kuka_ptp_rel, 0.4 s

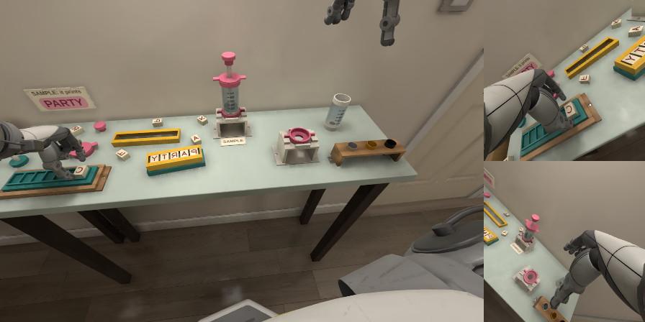R joints 19 121 12 110 -67 74 -150, 439 -352 337, 0 0 -100, 100 0 0, 104, tips 9 -10 133, 25 112 135, 7 113 135, -11 113 131. L joints 82 81 -90 134 51 -54 73, 582 234 57, 0 0 -100, -97 26 0, 25, tips 14 -22 134, 17 -80 135, 7 -47 80, -11 -43 71. Torso joints 612. Base. Camera 127 -28 448, 62 -24 -75, -35 -94 0

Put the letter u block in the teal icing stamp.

R: PTP_REL {A1 -0.10, A2 0.06, A3 0.01, A4 -0.01, A5 0.03, A6 -0.09, A7 -0.02}
L: PTP_REL {A1 5.54, A2 -3.99, A3 -1.44, A4 -13.47, A5 12.04, A6 0.21, A7 -14.10}
L: GRIP(25.7)
